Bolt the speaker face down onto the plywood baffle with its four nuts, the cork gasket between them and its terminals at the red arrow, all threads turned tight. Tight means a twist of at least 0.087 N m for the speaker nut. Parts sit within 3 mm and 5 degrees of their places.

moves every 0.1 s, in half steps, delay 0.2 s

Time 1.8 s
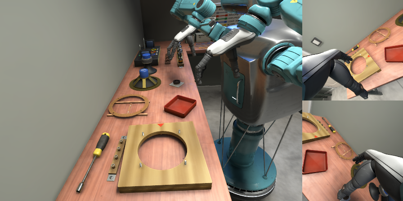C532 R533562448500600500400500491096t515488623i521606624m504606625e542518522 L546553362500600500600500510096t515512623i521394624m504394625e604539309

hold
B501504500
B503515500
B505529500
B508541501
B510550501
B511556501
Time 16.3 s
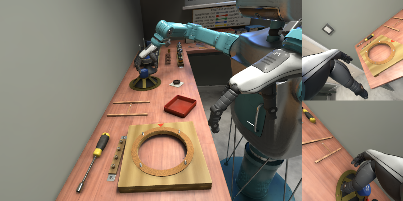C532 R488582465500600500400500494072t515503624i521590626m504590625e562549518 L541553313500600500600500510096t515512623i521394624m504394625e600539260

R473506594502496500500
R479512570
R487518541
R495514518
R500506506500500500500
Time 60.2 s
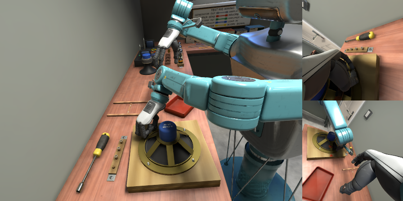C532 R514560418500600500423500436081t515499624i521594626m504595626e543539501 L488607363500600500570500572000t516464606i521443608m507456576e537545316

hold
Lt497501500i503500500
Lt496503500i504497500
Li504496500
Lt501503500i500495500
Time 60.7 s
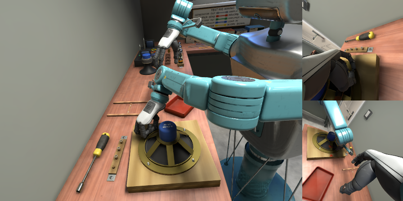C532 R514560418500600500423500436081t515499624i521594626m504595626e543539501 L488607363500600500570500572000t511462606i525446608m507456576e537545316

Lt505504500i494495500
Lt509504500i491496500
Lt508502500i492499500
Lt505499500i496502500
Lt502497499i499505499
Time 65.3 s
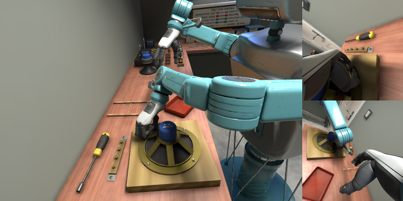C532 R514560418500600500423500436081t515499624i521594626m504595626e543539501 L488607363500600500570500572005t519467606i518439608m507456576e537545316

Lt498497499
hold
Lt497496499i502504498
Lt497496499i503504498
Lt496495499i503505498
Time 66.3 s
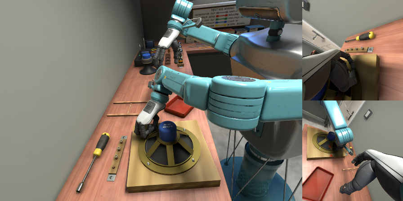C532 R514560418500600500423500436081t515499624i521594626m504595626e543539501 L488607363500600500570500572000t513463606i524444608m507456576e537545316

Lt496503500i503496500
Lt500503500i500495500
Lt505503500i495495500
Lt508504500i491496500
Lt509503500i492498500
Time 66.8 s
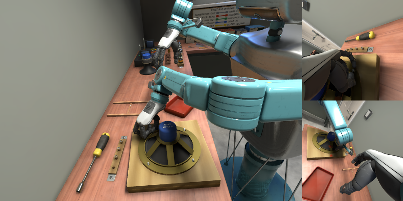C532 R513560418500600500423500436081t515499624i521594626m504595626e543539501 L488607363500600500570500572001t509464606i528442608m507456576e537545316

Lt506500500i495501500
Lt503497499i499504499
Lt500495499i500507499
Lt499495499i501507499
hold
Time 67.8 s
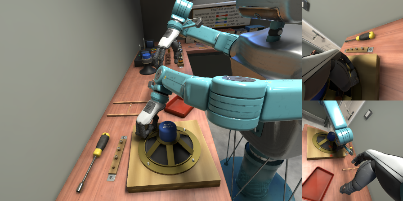C532 R514560418500600500423500436081t515499624i521594626m504595626e543539501 L488607363500600500570500572000t517464606i520443608m507456576e537545316

Lt497495499i502506498
Li501505498
Lt497499500i502501500
Lt496501500i503499500
Lt495503500i503497500
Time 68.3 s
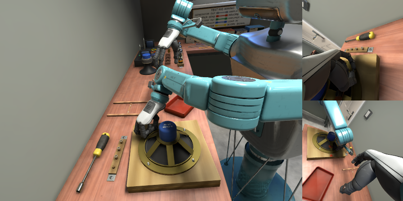C532 R514560418500600500423500436081t515499624i521594626m504595626e543539501 L488607363500600500570500572000t512463606i525445608m507456576e537545316

Lt498503500i502496500
Lt503504500i498495500
Lt507504500i493495500
Lt510503500i491497500
Lt507501499i493500499
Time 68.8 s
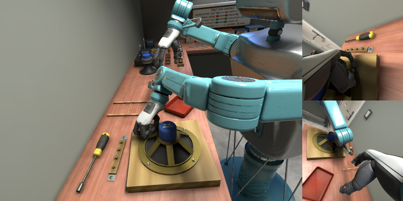C532 R514560418500600500423500436081t515499624i521594626m504595626e543539501 L488607363500600500570500572003t510466606i526440608m507456576e537545316

Lt504498499i497503499
Lt501496499i500506499
Lt500494499i501507499
Lt499496499
hold
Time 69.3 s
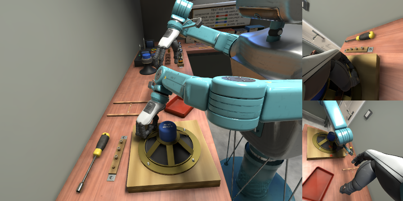C532 R514560418500600500423500436081t515499624i521594626m504595626e543539501 L488607363500600500570500572001t519465605i519442607m507456576e537545316

Lt498496499i502504498
Lt497496499
Lt496496499i503505498
Lt496495499i503505498
Lt497495499i503506498
Lt498495499
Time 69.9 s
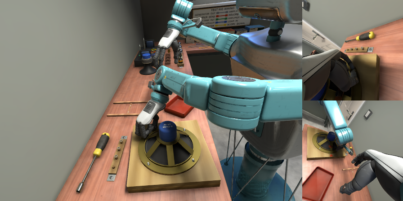C532 R514560418500600500423500436081t515499624i521594626m504595626e543539501 L488607363500600500570500572000t516464606i521443608m507456576e537545316

Li500505498
Lt497501500i502500500
Lt495503500i503497500
Lt496503500i503496500
Lt501503500i499495500
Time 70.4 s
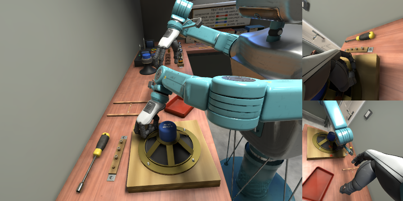C532 R514560418500600500423500436081t515499624i521594626m504595626e543539501 L488607363500600500570500572000t511462606i526446608m507456576e537545316

Lt505503500i494495500
Lt509503500i491496500
Lt509502500i493498500
Lt505500500i496502500
Lt502497499i499505499
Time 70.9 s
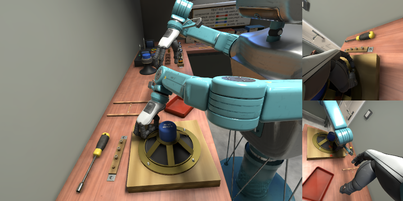C532 R514560418500600500423500436081t515499624i521594626m504595626e543539501 L488607363500600500570500572004t513466606i522439608m507456576e537545316

Lt500495499i500507499
Lt499495499i501506499
hold
Lt498497499
Lt498496499i502504498
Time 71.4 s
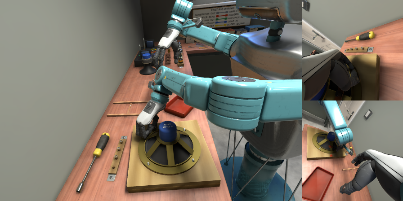C532 R514560418500600500423500436081t515499624i521594626m504595626e543539501 L488607363500600500570500572001t518465606i518443608m507456576e537545316

Lt497496498i503505498
Lt496495498i503505498
Li502505498
Lt497495499i501505498
Li501505498
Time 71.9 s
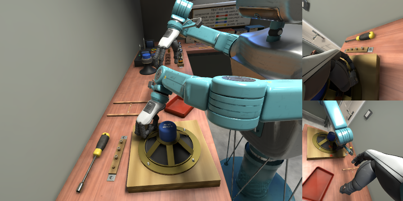C532 R514560418500600500423500436081t515499624i521594626m504595626e543539501 L488607363500600500570500572000t515464606i522444608m507456576e537545316

Lt497499501i502501500
Lt496502500i503498500
Lt496503500i504497500
Lt499503500i501496500
Lt504504500i497495500
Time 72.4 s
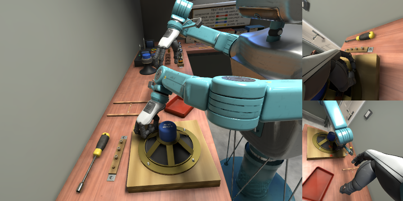C532 R514560418500600500423500436081t515499624i521594626m504595626e543539501 L488607363500600500570500572000t510462606i526445608m507456576e537545316

Lt508504500i492496500
Lt509503500i491497500
Lt506501500i494500500
Lt503498499i498504499
Lt501495499i500507499
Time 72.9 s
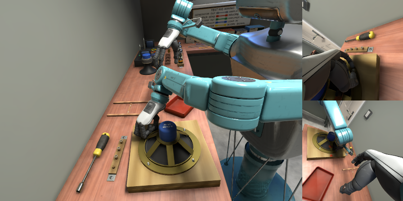C532 R514560418500600500423500436081t515499624i521594626m504595626e543539501 L488607363500600500570500572005t516467606i520438608m507456576e537545316

Lt500494499i501507499
Li501505499
Lt498497499
Lt498496499i502504498
Lt497496499
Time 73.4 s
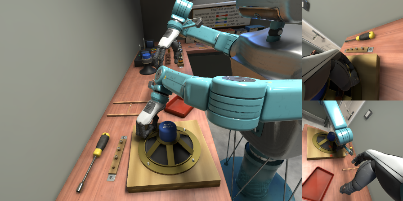C532 R514560418500600500423500436081t515499624i521594626m504595626e543539501 L488607363500600500570500572000t518465606i518443608m507456576e537545316

Lt497496499i503505498
Lt497495499i503505498
Lt497495499i502506498
Lt498495499i501505498
hold
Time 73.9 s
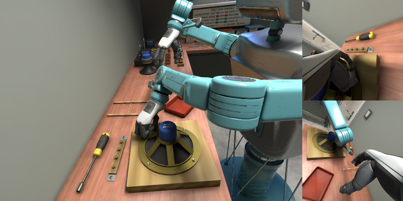C532 R514560418500600500423500436081t515499624i521594626m504595626e543539501 L488607363500600500570500572000t514463606i522444608m507456576e537545316

Lt496501500i502499500
Lt495503500i504497500
Lt497503500i503496500
Lt502503500i499495500
Lt507504500i494496500
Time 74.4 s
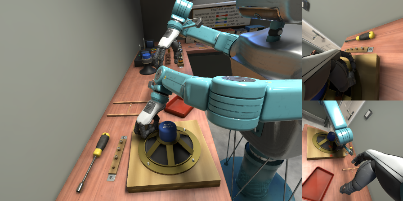C532 R514560418500600500423500436081t515499624i521594626m504595626e543539501 L488607363500600500570500572000t509463606i526444608m507456576e537545316

Lt510503500i491497500
hold
Lt504499499i496502499
Lt501497499i499505499
Lt500495499i501507499
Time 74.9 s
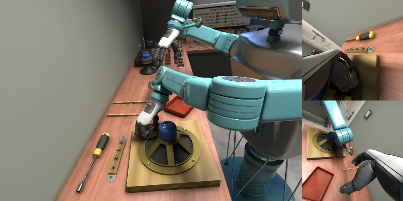C532 R514560418500600500423500436081t515499624i521594626m504595626e543539501 L488607363500600500570500572005t518467606i519438608m507456576e537545316

Lt499495499i501506499
hold
Lt498496499i501504498
Lt497496499i502504498
Lt497496499i503505498
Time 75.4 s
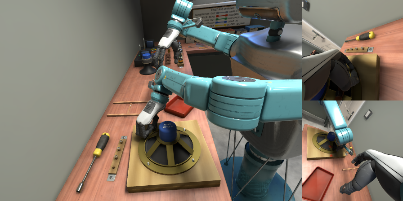C532 R514560418500600500423500436081t515499624i521594626m504595626e543539501 L488607363500600500570500572000t518465606i519443608m507456576e537545316

Lt496495499i503505498
Li503506498
Lt498495499
Lt498495499
Lt497500500i502500500
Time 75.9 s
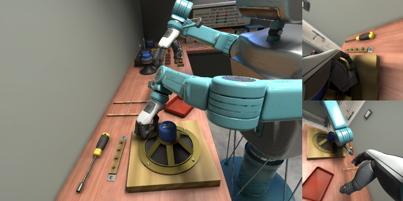C532 R514560418500600500423500436081t515499624i521594626m504595626e543539501 L488607363500600500570500572000t513463606i523444608m507456576e537545316

Lt495503500i503498500
Li503496500
Lt500503500i500495500
Lt505504500i496495500
Lt509504500i492496500
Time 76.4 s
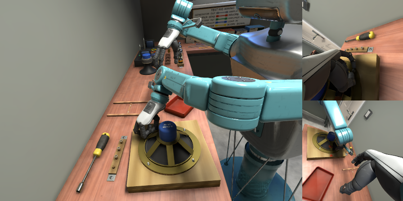C532 R513560418500600500423500436081t515499624i521594626m504595626e543539501 L488607363500600500570500572000t509464606i527443608m507456576e537545316

Lt509503500i492498500
Lt506500499i495501499
Lt502497499i498505499
Lt500495499i500507499
Lt499495499i501507499
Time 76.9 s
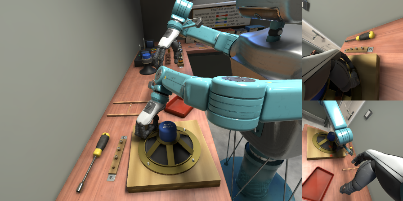C532 R514560418500600500423500436081t515499624i521594626m504595626e543539501 L488607363500600500570500572005t518468606i519438608m507456576e537545316

hold
Lt498496499
L500502500i502504498
Lt497496499i503504498
Lt497495499i503505498
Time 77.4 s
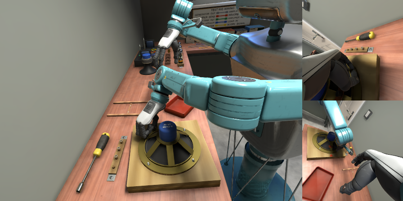C532 R514560418500600500423500436081t515499624i521594626m504595626e543539501 L488607363500600500569500572000t518465606i519443608m507456576e537545316

Lt497495499i503505498
Lt497495499
Lt498495499i501505498
Lt497499500i501501500
Lt496502500i503499500
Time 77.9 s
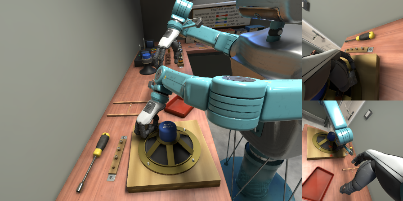C532 R514560418500600500423500436081t515499624i521594626m504595626e543539501 L488607363500600500570500572000t513463606i524444608m507456576e537545316

Lt496503500i504497500
Lt498503500i502496500
Lt503503500i497495500
Lt507504500i492495500
Lt510503500i491497500
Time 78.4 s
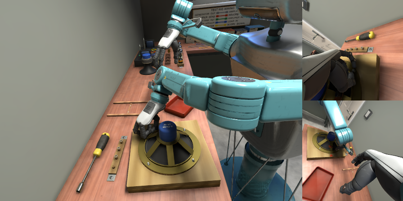C532 R513560418500600500423500436081t515499624i521594626m504595626e543539501 L488607363500600500570500572000t508464606i528443608m507456576e537545316

Li494500500
Lt504499499i498503499
Lt501496499i500506499
Lt500494499i501507499
Lt499495499
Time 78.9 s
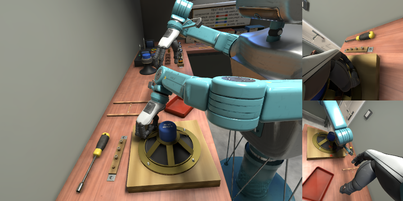C532 R514560418500600500423500436081t515499624i521594626m504595626e543539501 L488607363500600500570500572005t519467606i518439608m507456576e537545316

Lt498496499
Li501504498
Lt497496498i502504498
Lt497496498i503505498
Lt496495499i503505498
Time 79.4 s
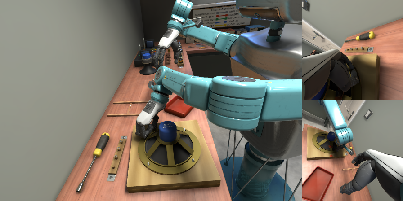C532 R514560418500600500423500436081t515499624i521594626m504595626e543539501 L488607363500600500570500572000t518465606i519443608m507456576e537545316

Lt497495499i502505498
Li501505498
Lt498495499
Lt496500500i502500500
Lt495502500i504497500
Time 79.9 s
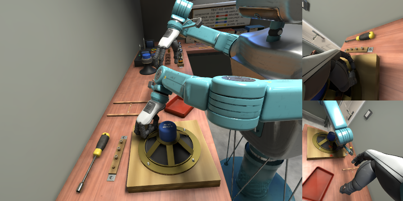C532 R514560418500600500423500436081t515499624i521594626m504595626e543539501 L488607363500600500570500572000t513463606i524445608m507456576e537545316

Lt497503500
Lt501504500i500495500
Lt505504500i494495500
Lt509504500i491496500
Lt509502500
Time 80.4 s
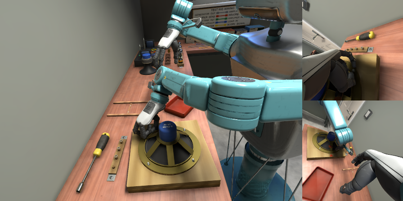C532 R513560418500600500423500436081t515499624i521594626m504595626e543539501 L488607363500600500569500572001t509464606i528442608m507456576e537545316

Lt505500500i496502500
Lt502497499i499505499
Lt500494499i500507499
Lt499495499i501506499
hold
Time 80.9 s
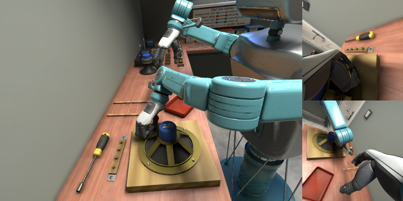C532 R514560418500600500423500436081t515499624i521594626m504595626e543539501 L488607363500600500570500572004t518467606i518440608m507456576e537545316

Lt498497499
Lt498496499i502504498
Lt497496499
Lt497495499i503505498
Lt497495498
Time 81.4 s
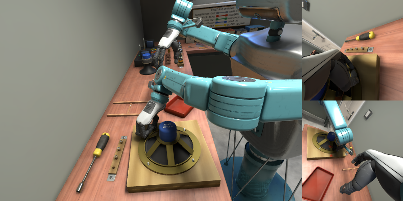C532 R514560418500600500423500436081t515499624i521594626m504595626e543539501 L488607363500600500570500572000t517464606i519443608m507456576e537545316

Lt497495498i502506498
Lt498495499
Lt497499500i502501500
Lt496502500i504498500
Lt496503500i504497500
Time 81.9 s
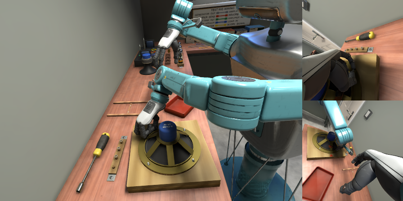C532 R514560418500600500423500436081t515499624i521594626m504595626e543539501 L488607363500600500570500572000t512463606i524445608m507456576e537545316

Lt499503500i501496500
Lt504503500i496495500
Lt508504500i492495500
Lt509503500i491497500
Lt506501500i494500500
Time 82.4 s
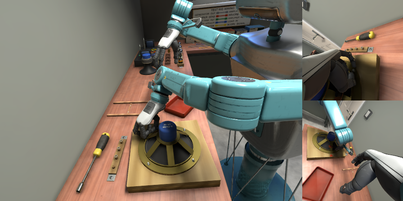C532 R514560418500600500423500436081t515499624i521594626m504595626e543539501 L488607363500600500569500572002t509465606i526441608m507456576e537545316

Lt503498499i498504499
Lt501495499i501507499
Lt500494499i501507499
Lt499496500i501505499
hold
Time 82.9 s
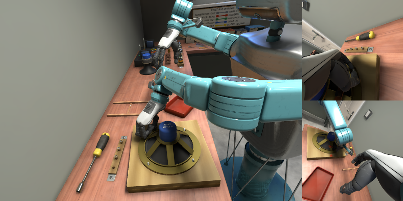C532 R514560418500600500423500436081t515499624i521594626m504595626e543539501 L488607363500600500570500572002t519466605i518442607m507456576e537545316

Lt498496499i502504498
Lt497496499
Lt496496498i503505498
Lt496495498
Lt497495498i502506498
